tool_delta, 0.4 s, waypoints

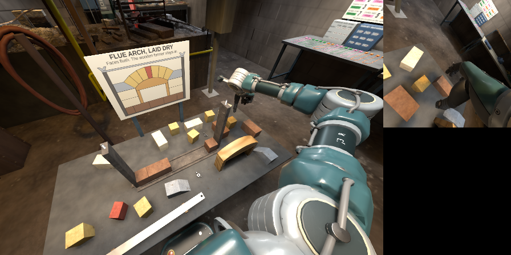R 271 465 572, 7 100 -7, 70 0 71, 81, tips 15 -1 125, 24 95 126, 7 95 126, -10 40 66, -22 39 59. Base. Camera 684, 0 75 66, 100 0 0

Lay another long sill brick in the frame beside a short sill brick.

R425573621501510529500t500499500i500500500m500500500r500500500l500500500 B500500500
